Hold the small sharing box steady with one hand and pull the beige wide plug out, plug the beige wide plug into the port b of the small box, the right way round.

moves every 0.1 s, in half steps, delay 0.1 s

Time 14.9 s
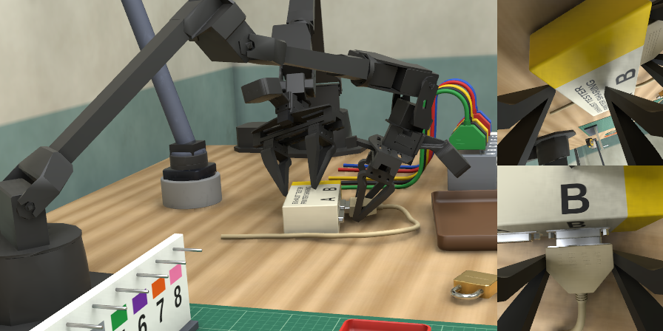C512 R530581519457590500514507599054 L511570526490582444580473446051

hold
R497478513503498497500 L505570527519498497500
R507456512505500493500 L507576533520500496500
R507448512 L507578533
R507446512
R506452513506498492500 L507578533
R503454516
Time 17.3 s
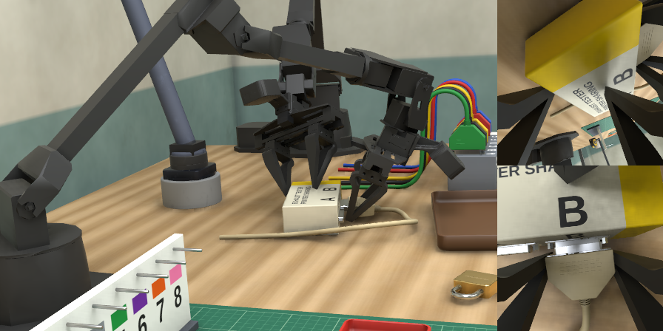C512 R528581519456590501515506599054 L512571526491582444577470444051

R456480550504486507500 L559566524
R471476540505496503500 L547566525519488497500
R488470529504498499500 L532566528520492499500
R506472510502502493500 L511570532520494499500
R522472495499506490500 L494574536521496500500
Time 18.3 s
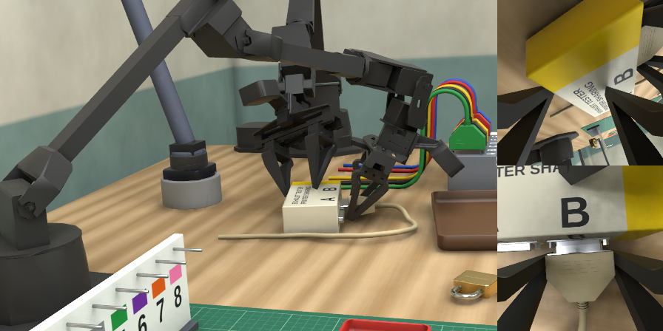C512 R528581519456590499513508599054 L512571526491582444577470444052

L501574533521496500500
hold
hold
R511478501502500493510
R508480501502500493508
hold
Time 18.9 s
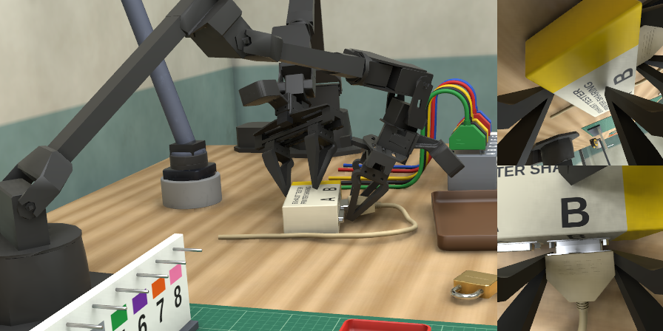C512 R528581519456590499513508599054 L512571526492582444576469443052

hold
R518474500506500492500
R527466501509502489500
R528464502
R525466502
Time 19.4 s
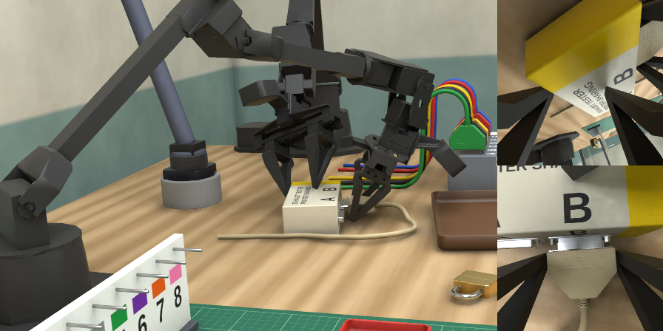C512 R529581519458591500513506599062 L512571526492582444576469443052

hold
hold
hold
R509474505505500493460
R509474505505500493460
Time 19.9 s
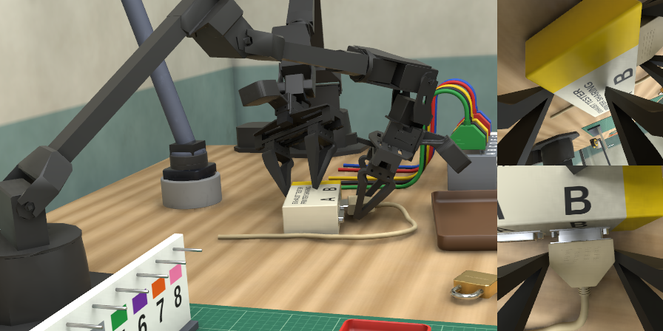C512 R530580519459591501514505599054 L512571526492582444576469443052

R510474502505500493460
R511474501503500495490
R511474501503500495490
R511474501503500495490
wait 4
R487478519504498499500 L524570529520494499500
R467480535505494503500 L546568527518494493500
R455484546505484506500 L557566525518492493500
R447486555505472509500 L566566526
R445484556505470509500 L567566524
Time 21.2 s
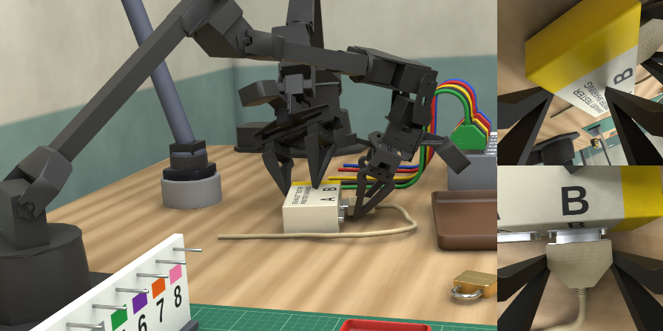C512 R530580519459591501514505599054 L512571526492582444576468443052

R445484556505478509500
R446486551505504509500
R445486549506524510500
R446484548508526509500
R449484548506516510500
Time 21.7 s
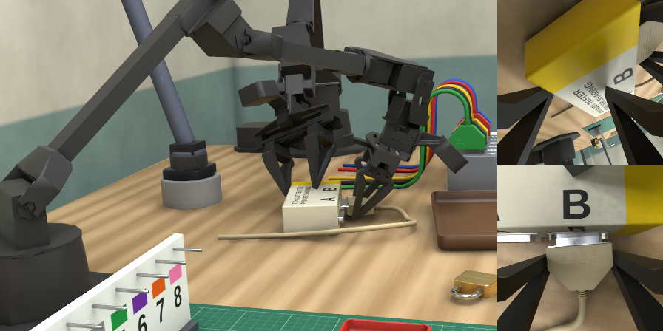C512 R529581519459591503517504599055 L512571526492582444575468443052

R452482551505498509500
R456482550502484509500 L566566526
R468476543502484506500 L553566526
R483470530501488502500 L539568527517494496500
R503470510500496494500 L519572531519496497500
